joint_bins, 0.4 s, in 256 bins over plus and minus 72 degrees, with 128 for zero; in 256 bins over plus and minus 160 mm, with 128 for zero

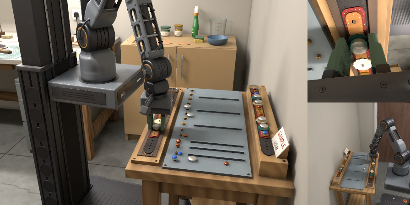R joints 32 31 126 0 24 -131, 363 -192 31, 0 0 -100, -99 -15 0, 30. Torso joints 526. Base. Camera 654 -1089 528, -29 87 -41, 95 32 -1

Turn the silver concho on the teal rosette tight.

128 128 128 128 128 106 38 128 128 128 128
